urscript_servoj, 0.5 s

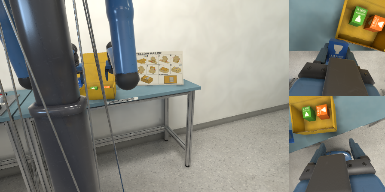R joints -13 -17 132 -1 -84 9, 417 -141 1022, 49 10 -87, 9 -99 -6, 78. L joints -20 1 114 -8 -99 23, 469 104 996, 29 3 -96, 9 -100 -1, 53. Torso joints 811. Base. Camera -714 -252 1302, 94 -6 -34, -8 -100 -4
servoj([-0.2296, -0.2987, 2.2972, -0.0152, -1.4732, 0.1512]) # right
rq_move(43) # right
servoj([-0.3527, 0.0119, 1.9846, -0.1335, -1.7325, 0.4030]) # left
rq_move(110) # left
set_torso([0.811])
set_base([0.000, 0.000, 0.0000])

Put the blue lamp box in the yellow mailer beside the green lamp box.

servoj([-0.2307, -0.3009, 2.2995, -0.0153, -1.4725, 0.1519]) # right
servoj([-0.4016, 0.2587, 1.6405, -0.1046, -1.6607, 0.3821]) # left
rq_move(136) # left
set_base([0.000, 0.000, -0.0003])
